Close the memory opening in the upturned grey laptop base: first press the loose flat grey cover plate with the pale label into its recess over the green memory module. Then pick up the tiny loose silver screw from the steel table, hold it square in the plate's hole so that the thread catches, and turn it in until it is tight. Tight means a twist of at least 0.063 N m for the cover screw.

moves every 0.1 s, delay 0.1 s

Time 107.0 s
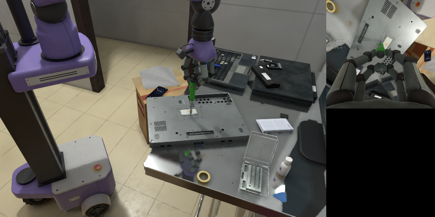C540 R527609411500600499431501572013t518486646i518515645m482504645r482495645e453507413

R502502498501519500500
R504502495501539500500
R504502493500548500500
R503502492500550500500
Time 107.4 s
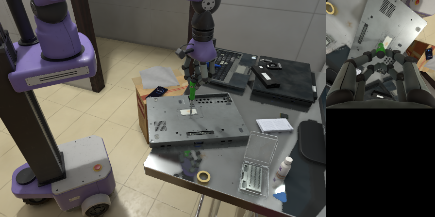C540 R527609410500600499447501585013t518486646i518515645m482504645r482495645e454506414

R501502492501551500500i501463478
R499502491501551500500
R498502491500550500500
R497502493500550500500e503498508
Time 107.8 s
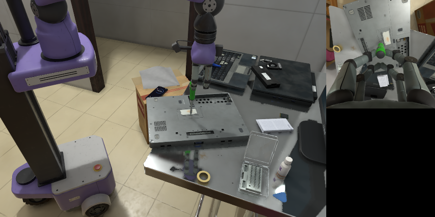C540 R528609406499600500519500598013t518486646i518515645m482504645r482495645e457505419

R495502493500551500500e502497507
R494502493500551500500
R493502495500550500500
R492502497500550500500
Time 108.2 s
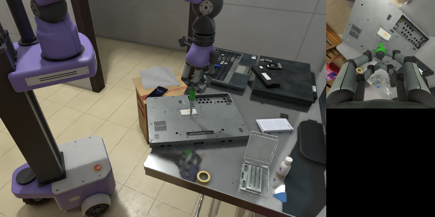C540 R526609403499600500580501559013t518486646i518515645m482504645r482495645e458504423

R492502498500551500500
R492502500500551500500
R492502502500550500500
R492502503499550500500
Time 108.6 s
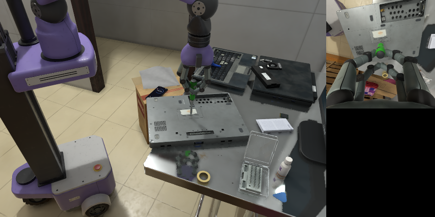C540 R523609403499600501599501489013t518486646i518515645m482504645r482495645e459501428

R492502504499550500500
R493502505500550500500
R495502506500551500500
R496502507500551501500
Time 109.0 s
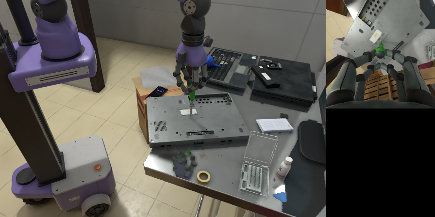C540 R519609404501600501567501425013t518486646i518515645m482504645r482495645e459498435

R498502508500550501500
R499502507500547500500e505500515
R500502505500530500500e503500509
R500502502500512501500e502501503
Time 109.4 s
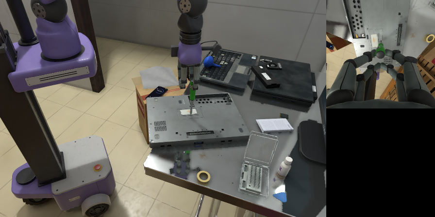C540 R518609408501600501500501400013t518486646i518515645m482504645r482495645e461497443

hold
hold
Rt500529483i501458472m500461469r500539470
R500505499t500533479i501454466m500457463r500543464
R500507499499501500500t500534478i501453465m500457461r500544462
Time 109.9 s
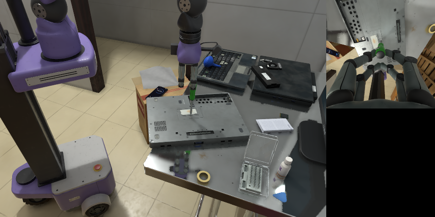C540 R518609408501600501491501400012t518486646i518515645m482504645r482495645e461497443

R500507499i501453465
R500507500500503501500
R500507501501509501500
R500508503501515501500
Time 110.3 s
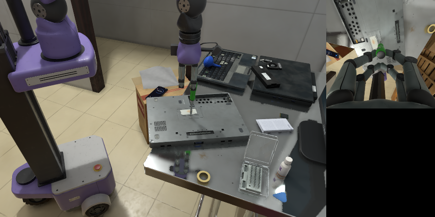C540 R519609408502600500488500401012t518487645i518515645m482504645r482495645e461497444

R500508504500519502500
R500508504500520502500
R500508504501520501500
R500508503501519501500
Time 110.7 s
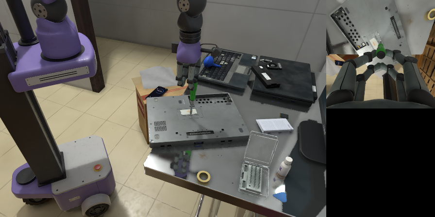C540 R519609409502600500463501407012t518487645i518515645m482504645r482495645e462497446

R501508503501519502500
R502508504501519502500
R501509503501520502500
R501509504501520502500
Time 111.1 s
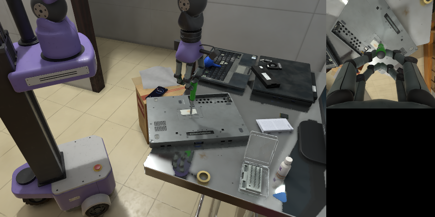C540 R520609410502600499439501421012t518487645i518515645m482504645r482495645e464498449

R502508503501520501500
R502508503501519501500
R502509503501519501500
R502509503501520501500
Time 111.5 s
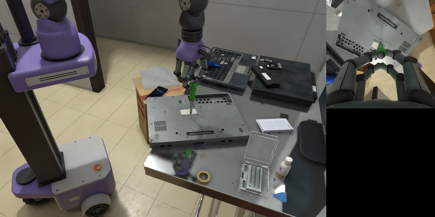C540 R521609411502600499419501441012t518487645i518515645m482504645r482495645e465499453

R502508502501520502500
R503508502501519501500
R503509502501519501500
R502508502502520501500
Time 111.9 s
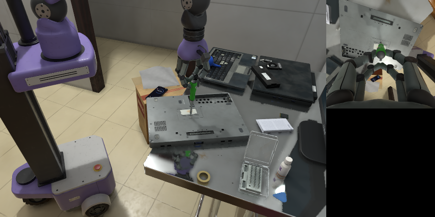C540 R522609412502600498406501465012t518487645i518515645m482504645r482495645e467500456

R503509501502520501500
R503509501502519501500
R503509501501519501500
R503508501501518500500
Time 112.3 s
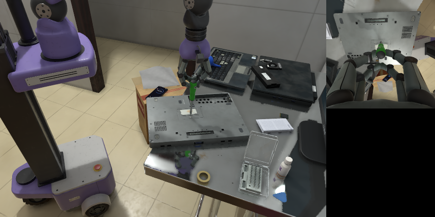C540 R523609412501600498400501493012t518487645i518515645m482504645r482495645e469502459

R502508502502512500500
hold
hold
hold
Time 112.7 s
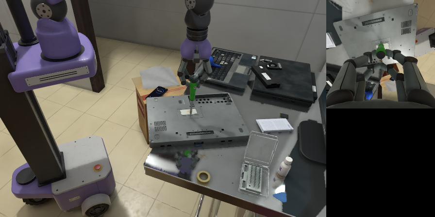C540 R524609412501600498400501506012t518487645i518515645m482504645r482495645e470503460

R500504500
R500500500t501531481i500455470m500459466r500541467
R500499500t501530482i500457472m500461468r500539469
Rt501528484i500459474m500462471r500538471
Ri500460475m500463472r500537473
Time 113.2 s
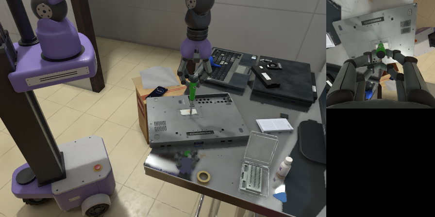C540 R523609412500600499400500506012t518487645i518515645m482504645r482495645e470503460

Rt500527485i500461476m500464473r500536474
hold
Rt500526486i500462477m500465474r500535475
hold
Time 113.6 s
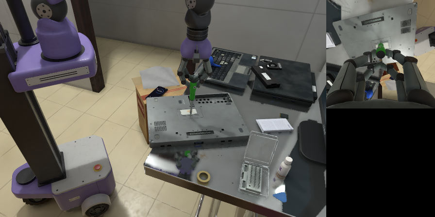C540 R524609412501600499400501506013t518487645i518515645m482504645r482495645e470503460

R500503500t500532479i500455468m500458464r500542465
R500508500t500534478i500453466m500457462r500543463
R500511500i500453465r500544462
R499511501m500457461
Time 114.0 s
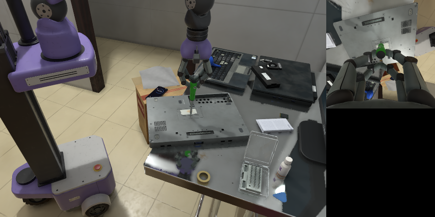C540 R524609412501600499400501507012t518487645i518515645m482504645r482495645e470503460

R499511502
hold
R500512501501504501500
R501512501501512501500
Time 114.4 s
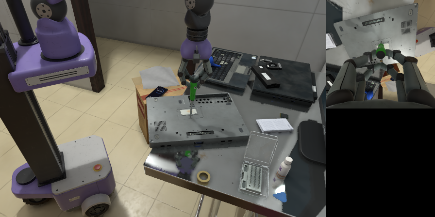C540 R524610412501600498400502507012t518487645i518515645m482504645r482495645e470504460

R501512501502517501500
R502512501502518500500
R502512500502519500500
R502512500502519501500
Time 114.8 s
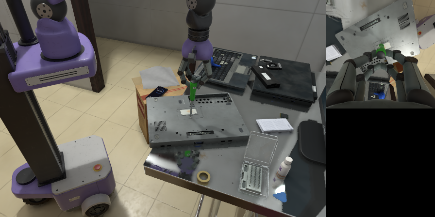C540 R525610411501600497405502531012t518487645i518515644m482504645r482495645e472505462

R502512501502514501500
R500512502502507500500
hold
hold
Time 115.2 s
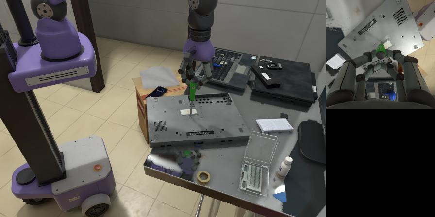C540 R526610411501600497411502547012t518487645i518515644m482504645r482495645e473507464

hold
hold
R499506501
R499500501
R500500501
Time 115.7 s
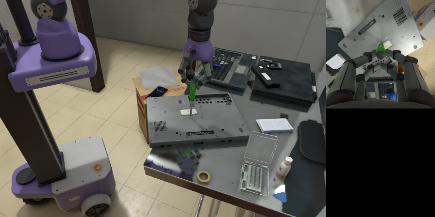C540 R526609411500600498412502547012t518487645i518515644m482504645r482495645e473507464

hold
hold
hold
R500504500
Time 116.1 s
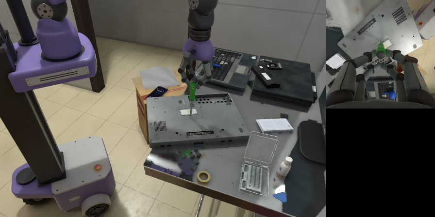C540 R526609411501600499412501547012t518487645i518515645m482504645r482495645e473507463

R500507500
R500510501
R500512501
R499512501
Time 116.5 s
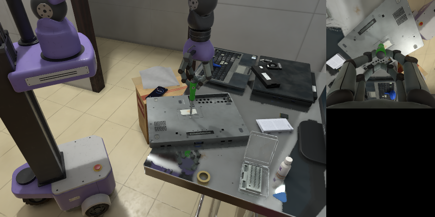C540 R526610411501600498412502547012t518487645i518515644m482504645r482495645e473507463

R499512502
hold
hold
R500506501
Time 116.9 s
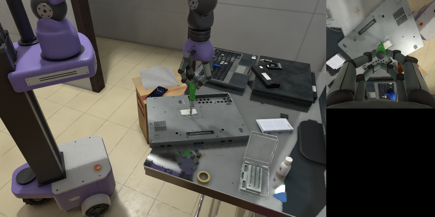C540 R526610411501600497412502547012t518487645i518515644m482504645r482495645e473507464

R499500502502496500500
R496500502501479500500
R493501502501460500500
R492501501501451500500
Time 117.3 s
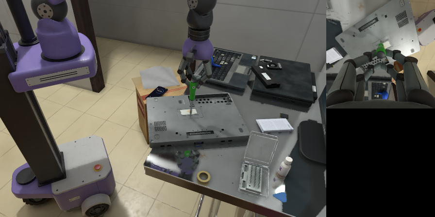C540 R524609412501600498404501526012t518487645i518515645m482504645r482495645e472506463

R492501500501449500500
R492501499500449500500
R492501497500449500500
R493501496501449500500
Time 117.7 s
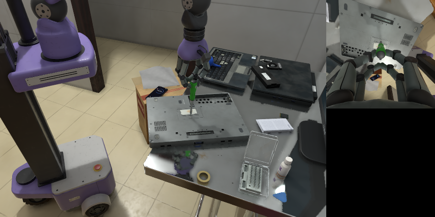C540 R521609412501600499412501452012t518487645i518515645m482504645r482495645e467501456

R494501494501449500500
R495501493500449500500
R496501492500449500500
R498501492500449500500
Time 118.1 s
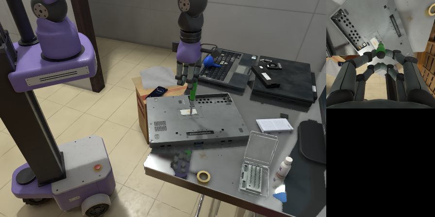C540 R519609409501600501469501405012t518487645i518515645m482504645r482495645e463498448

R500501492500449500500
R502501492500449500500
R503501492501449500500e495503477
R504501492501449500500e495504477
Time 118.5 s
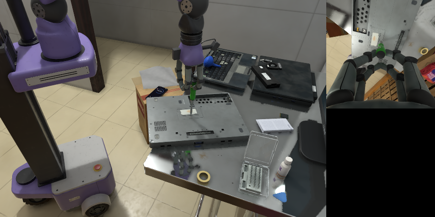C540 R519609406501600501544501410012t518487645i518515645m482504645r482495645e461498440

R505501493500449500500e497506481
R506501495500449500500
R507501496500450500500
R508501498500450500500
